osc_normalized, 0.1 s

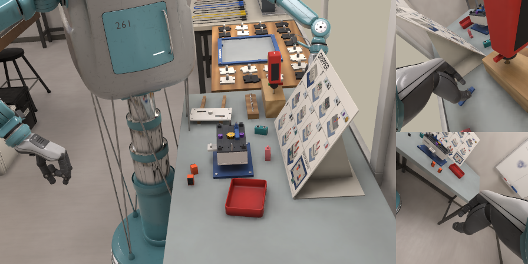R 413 -342 952, 0 0 -100, 58 82 0, 10, tips 15 29 125, 15 64 125, 7 44 74. L 220 555 874, -16 -12 -98, -88 46 8, 11, tips 15 -29 124, 15 -65 125, 6 -44 74. Base. Camera 1409 -335 1599, -80 31 -51, 40 91 -9

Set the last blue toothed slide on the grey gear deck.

[0.000, 0.000, 0.000, 0.000, 0.000, 0.000, 0.79, 0.000, 0.000, 0.000, 0.000, 0.000, 0.000, 0.000, 0.000, 0.000, 0.013, 0.000, -0.009, -0.030, -0.013, 0.094, 0.78, 0.000, 0.000, 0.000, 0.000, 0.000, 0.000, 0.000, 0.000, 0.000, 0.000, 0.000, 0.000]
